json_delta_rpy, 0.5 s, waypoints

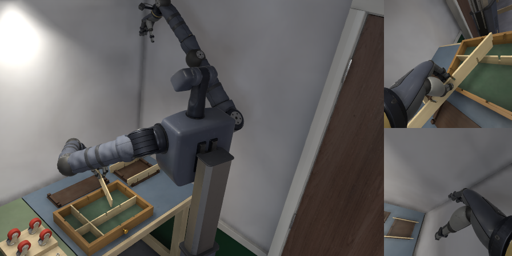R 629 -85 815, 0 0 -100, 100 0 0, 96, tips 15 -12 123, 21 106 124, 4 106 125, -13 107 122, -28 104 102. L 458 241 147, -6 -11 -99, 46 88 -13, 0, tips 17 -42 124, 21 -61 127, 4 -54 124, -9 -33 67, -20 -33 62. Base. Camera -917 795 1301, 68 -55 -49, -57 -81 12

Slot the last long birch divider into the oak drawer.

{"right": {"position": {"x": -0.6, "y": 1.0, "z": 0.1}, "rotation": {"roll": -0.1, "pitch": 0.0, "yaw": 0.0}, "thumb": {"thumb_x": 0.0, "thumb_y": 0.1, "thumb_z": 0.0}}, "left": {"position": {"x": -50.8, "y": 23.7, "z": -3.3}, "rotation": {"roll": 0.6, "pitch": 0.3, "yaw": -39.3}, "thumb": {"thumb_x": -0.5, "thumb_y": -16.8, "thumb_z": -7.4}, "index": {"index_x": -0.4, "index_y": 6.9, "index_z": -1.9}, "middle": {"middle_x": 0.5, "middle_y": 10.5, "middle_z": -5.7}, "ring": {"ring_x": -0.2, "ring_y": 0.0, "ring_z": 0.1}, "little": {"little_x": 0.5, "little_y": -0.1, "little_z": -0.2}}}
